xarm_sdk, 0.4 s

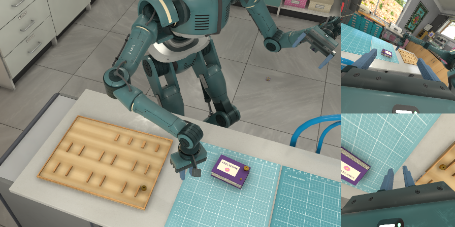R 503 -407 61, -1 -1 -100, -16 -99 1, 26. L 464 168 287, 23 -97 -7, -92 -24 32, 110. Base. Camera 1038 -866 1136, -55 40 -74, 58 81 0
right.set_servo_cartesian([503.0, -406.9, 61.0, 179.5, 0.4, -8.9])
right.set_gripper_position(199)
left.set_servo_cartesian([464.1, 168.1, 287.3, 102.2, -70.7, 1.8])
left.set_gripper_position(850)
base.move(0.0, 0.0, 0.0)

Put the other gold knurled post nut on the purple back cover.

right.set_servo_cartesian([478.0, -459.4, 57.9, 179.7, 0.7, 8.5])
left.set_servo_cartesian([464.0, 168.0, 287.6, 102.2, -70.7, 1.8])
